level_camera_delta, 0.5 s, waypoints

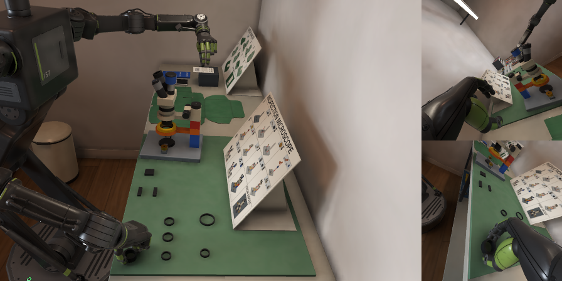R -168 755 601, 0 100 0, 46 0 89, 30, tips 15 22 124, 23 66 125, 7 66 125, -9 40 60, -21 40 55. L 3 502 1388, 11 86 -49, -18 51 84, 51, tips 15 -14 124, 24 -80 125, 6 -80 125, -10 -41 66, -21 -39 59. Base. Camera 778, 3 54 84, 100 -6 0

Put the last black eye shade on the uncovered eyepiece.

R500440530501500501486t501512498i499495499m500496499r499500497l500500498 L500500501501501500501t500500500i500500500m500500500r500500500l501500500 B500500500
